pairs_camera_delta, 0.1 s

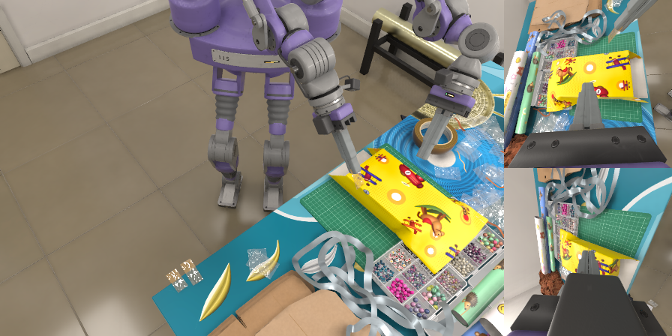R 214 -2 843, 42 86 30, -48 -7 88, 0. L 368 -32 859, -35 90 26, -68 -43 59, 0. Camera 1537, 0 -60 -80

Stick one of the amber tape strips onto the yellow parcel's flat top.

R: position x=+42 y=-16 z=+13 rotation rx=+0.0 ry=+0.5 rz=+0.0 | L: position x=-4 y=+22 z=+8 rotation rx=+1.2 ry=+1.8 rz=-0.5
